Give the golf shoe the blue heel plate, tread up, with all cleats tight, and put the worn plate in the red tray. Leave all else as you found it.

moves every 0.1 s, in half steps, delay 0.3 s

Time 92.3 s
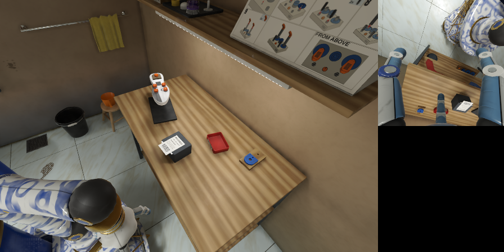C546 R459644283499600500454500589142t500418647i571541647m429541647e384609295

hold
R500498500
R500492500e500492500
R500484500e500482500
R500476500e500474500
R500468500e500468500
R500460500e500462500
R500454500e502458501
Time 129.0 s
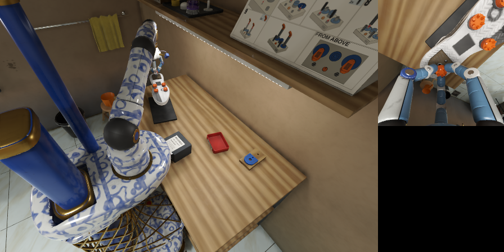C546 R450642503500600500417500445018t500484646i516507647m486509646e458571422

R546474380499538502500t500516492i477489486m521488487
R561494383497538501500t500516491i476489485m522487486
R571512388497538501500
R577522394497538501500
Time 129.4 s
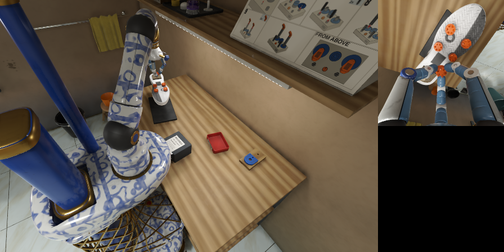C546 R457634480500600501405501467018t500484646i515507646m486509646e463548401

R582530399497538501500
R582534401497540501500
R582538406497538501500
R584542407498538499500
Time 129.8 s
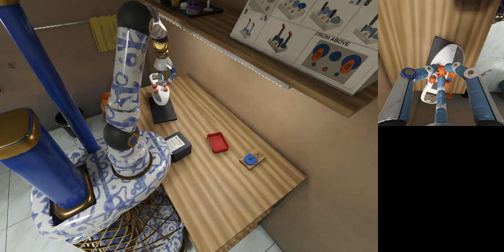C546 R473639457500600501400500495017t500484645i515508646m486509646e464539384

R585544409498538499500
R586544412498538499500
R586546412498538499500
R587548415498538499500i476489486m521486486e528508495
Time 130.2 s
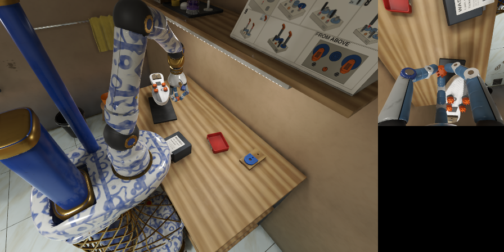C546 R491648437500600501403500524017t500484645i515508646m486509646e466536376

R589548418498536499500e537512499
R593548420498536499500e546518500
R596546422500538500500e555522500
R600544429499538497500e560528498
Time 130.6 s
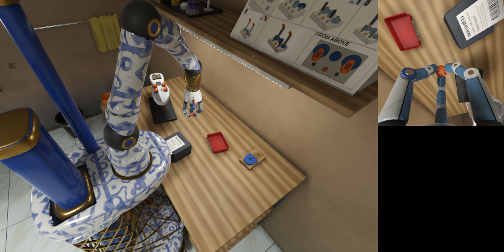C546 R510658419500600500413500550017t500484645i515508646m485509646e473538374

R604544433499538497500e566534499
R607544437499538497500
R612540444499536497500
R614538452499536497500
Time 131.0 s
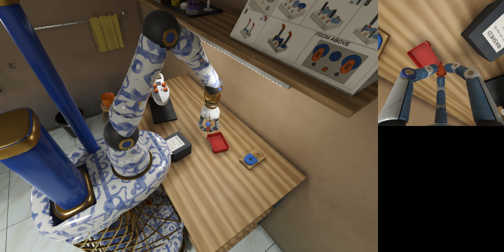C546 R531668403499600500431499572017t500484646i515508646m485509646e487544373

R618536459501538498500
R622534468501538498500
R625532479499538497500
R625528487499536497500
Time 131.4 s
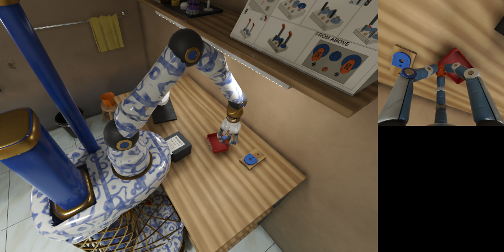C546 R555677392499600500454500589017t500484646i514509646m485508646e503555372

R616522496499534497500
R600516504500530496500
R572510509502520496500
R547506509502512496500
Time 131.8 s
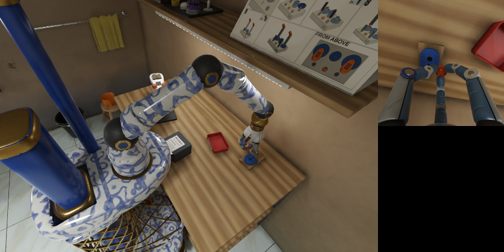C546 R581683388498600499479500598017t500484646i514509646m485508646e517574372

R524502506i478487486m523489486
R509500505501502498500t500513493i481489488m520491488
Rt500510495i484491491m517493491
Ri484491491
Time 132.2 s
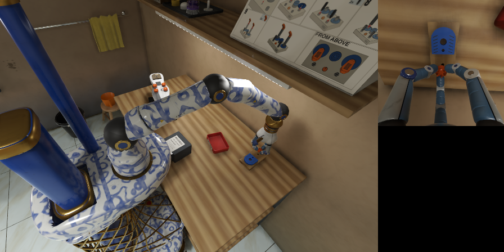C546 R593685389500600500490500600017t500484646i514509646m484508646e522585373

Rt500511495
hold
hold
hold
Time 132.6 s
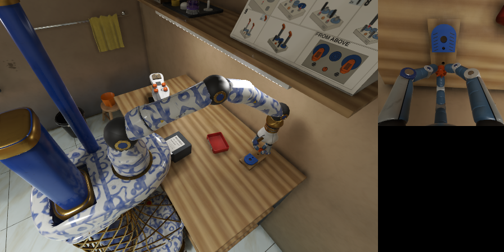C546 R593685389500600500491500600018t500484646i514509646m485508646e522585373

R500518504
R502534510
R502540513
R501536507
R501526503
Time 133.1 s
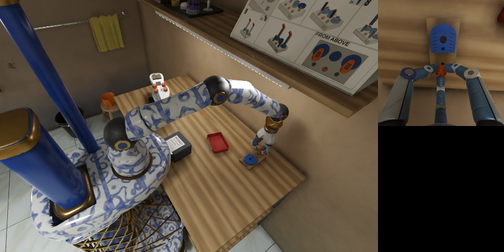C546 R593689390500600500491500600018t500484646i514509646m485508646e523588373

R499518502
R499510502
Ri485490492
hold
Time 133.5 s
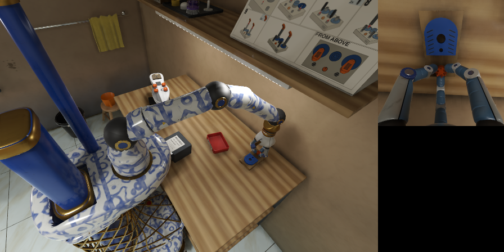C546 R593695391500600500491500600018t500484646i514509646m485508646e524592374

hold
Rt500506498i491495496m509496496
Rt500499500i499500500m500499500
Ri500501500m499500500
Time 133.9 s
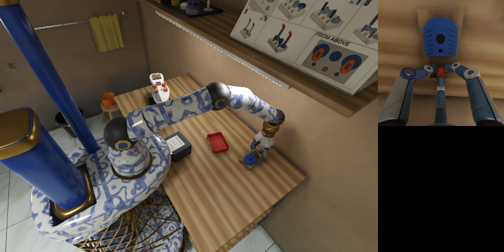C546 R593695391500600500491500600018t500483646i515508647m485509646e524593374

Rt500499500i501502500m499500500
Rt500499499i502502499m499501499
Rt500498499m498501499
Rt500491500i509505500m492505500
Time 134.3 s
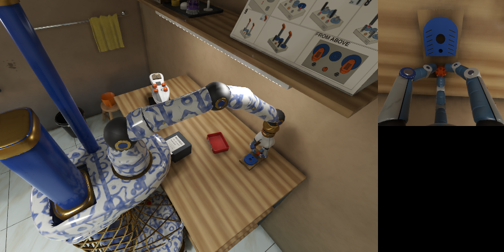C546 R593695391500600500491500600022t500481646i516509647m483509647e524593374

Rt500486500i512507500m488507500
Rt500482501i515509501m485509501
R500496500i513508500m489507500
R500480500i510506500m493505500
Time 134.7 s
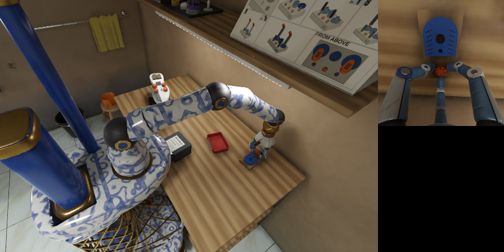C546 R593695391500600500491500600038t500473646i523513646m476513646e524593374

R494464494t500497500i505503500
R471462473500506500500i501500500
R443472449500514500500e470416488
R417482430500522500500
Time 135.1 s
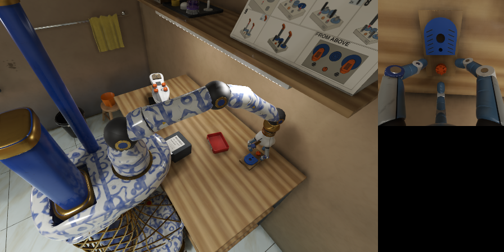C546 R593691391500600500491500600065t500460647i536521647m465520646e523589374

R404490421499528502500
R395492421499532502500
R389490431499532502500
R383476464501530503500
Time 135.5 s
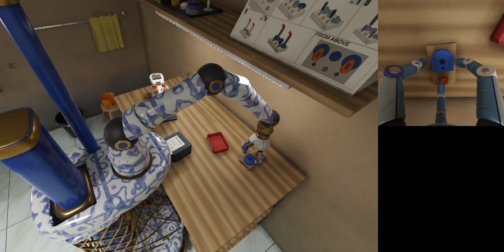C546 R577687378501600500505500600065t500460647i536520647m465520646e515570370

R381464497501530503500
R383456528499532502500
R389452547499532502500
R396450562501530503500
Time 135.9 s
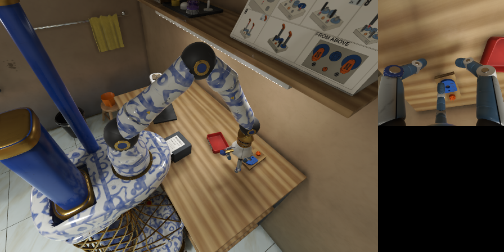C546 R552682370501600501528499596065t500459647i536520647m465520646e503554367

R402448572500530504500
R407446580500532504500
R412446584501532503500
R415446586501530503500
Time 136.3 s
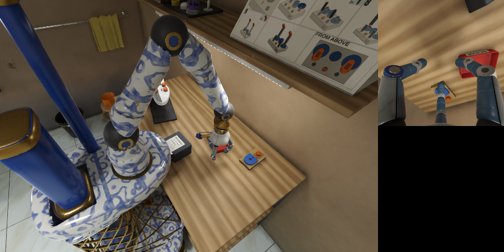C546 R529672382501600500549499587065t500459647i536520647m465520646e483542372

R418446590501530503500
R419446593501532503500
R420446593501532503500
R422446594502530501500
